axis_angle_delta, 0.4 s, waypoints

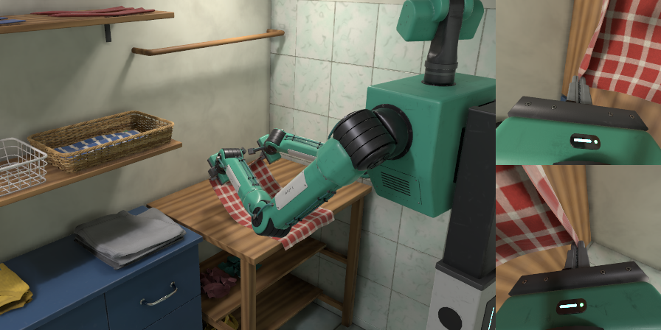R 885 -134 150, 74 -29 -61, 66 9 75, 2. L 843 151 148, 75 -16 -64, -66 -11 -75, 2. Base. Camera -572 1099 894, 73 -57 -38, -62 -78 0

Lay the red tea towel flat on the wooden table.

right position: -9.7 -1.6 -4.1; rotation: -0.20 0.97 0.09 2.3; gripper: 0.0
left position: -10.0 -1.3 -4.0; rotation: 0.09 1.00 0.02 2.7; gripper: 0.0
base: 0.0 0.0 0.0
